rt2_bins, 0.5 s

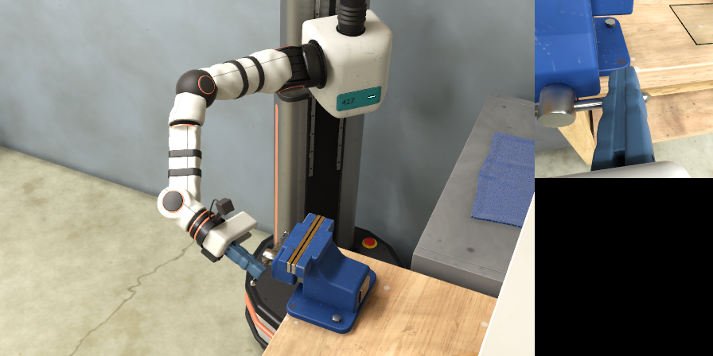R 563 -409 943, 80 53 -29, 60 -73 33, 0. Camera 1577 -749 2049, -73 26 -64, 33 94 0

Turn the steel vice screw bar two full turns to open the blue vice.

0 107 148 72 125 147 152 254
